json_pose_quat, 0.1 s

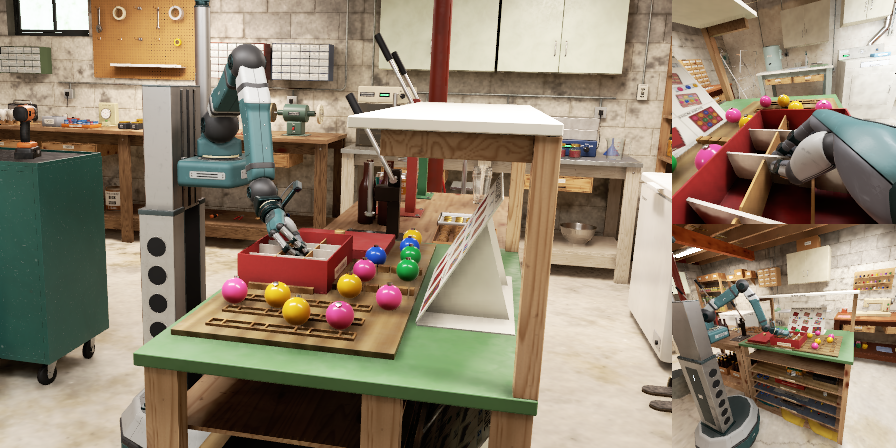R 445 -492 910, 74 -16 -65, -15 -99 7, 0, tips 15 37 124, 21 51 126, 4 52 125. Base. Camera 800 -2043 1308, -17 96 -20, 98 18 3
{"arm": {"position": [0.445, -0.492, 0.910], "rotation": [0.066, 0.906, -0.055, 0.415], "gripper": 0.000, "thumb": [0.015, 0.037, 0.124], "index": [0.021, 0.051, 0.126], "middle": [0.004, 0.052, 0.125]}, "base": [0.000, 0.000, 0.000]}

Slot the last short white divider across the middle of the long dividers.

{"arm": {"gripper": 0.006, "thumb": [0.015, 0.033, 0.124], "index": [0.022, 0.057, 0.127], "middle": [0.004, 0.056, 0.125]}}
